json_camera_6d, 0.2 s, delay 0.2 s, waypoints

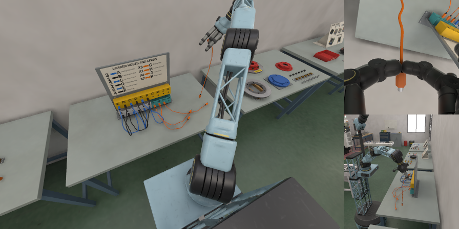R 281 -511 947, -41 47 78, -65 45 -61, 0, tips 0 -12 159, 30 94 176, 0 10 162, -30 95 176. Base. Camera 914, 0 -62 -78
{"arm": {"position": [0.281, -0.511, 0.947], "rotation": [0.637, 0.761, -0.122, -0.653, 0.448, -0.610], "gripper": 0.000, "thumb": [0.000, -0.012, 0.159], "index": [0.030, 0.094, 0.176], "middle": [0.000, 0.010, 0.162], "ring": [-0.030, 0.095, 0.176]}, "base": [0.000, 0.000, 0.000]}

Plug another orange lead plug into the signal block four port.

{"arm": {"position": [0.264, -0.475, 0.998], "rotation": [0.596, 0.791, -0.135, -0.694, 0.424, -0.581], "gripper": 0.000, "thumb": [0.000, 0.009, 0.143], "index": [0.030, 0.094, 0.176], "middle": [0.000, -0.024, 0.134], "ring": [-0.030, 0.095, 0.176]}, "base": [0.000, 0.000, 0.000]}
